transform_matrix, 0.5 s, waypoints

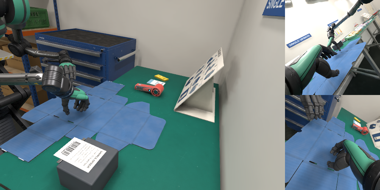R 532 27 838, -21 0 -98, 6 100 -1, 30, tips 15 24 125, 21 69 125, 4 69 125, -12 70 122, -27 72 109. L 373 162 861, 49 -47 -74, -54 50 -68, 55, tips 15 -12 124, 21 -82 125, 4 -81 125, -13 -82 122, -27 -84 110. Base. Camera 981 -407 1244, -29 83 -48, 92 37 9
right matrix: -0.975 0.062 -0.215 0.532 0.063 0.998 0.004 0.027 0.215 -0.010 -0.977 0.838; gripper: 0.030; thumb: 0.015 0.024 0.125; index: 0.021 0.069 0.125; middle: 0.004 0.069 0.125; ring: -0.012 0.070 0.122; little: -0.027 0.072 0.109
left matrix: -0.686 -0.540 0.488 0.373 -0.728 0.501 -0.468 0.162 0.008 -0.676 -0.737 0.861; gripper: 0.055; thumb: 0.015 -0.012 0.124; index: 0.021 -0.082 0.125; middle: 0.004 -0.081 0.125; ring: -0.013 -0.082 0.122; little: -0.027 -0.084 0.110
base: 0.000 0.000 0.000

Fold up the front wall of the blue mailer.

right matrix: -0.976 0.052 -0.212 0.531 0.054 0.999 0.001 0.027 0.212 -0.011 -0.977 0.813; thumb: 0.015 0.025 0.124
left matrix: -0.703 -0.486 0.518 0.367 -0.711 0.473 -0.521 0.151 0.008 -0.735 -0.678 0.811
base: 0.000 0.000 -0.001
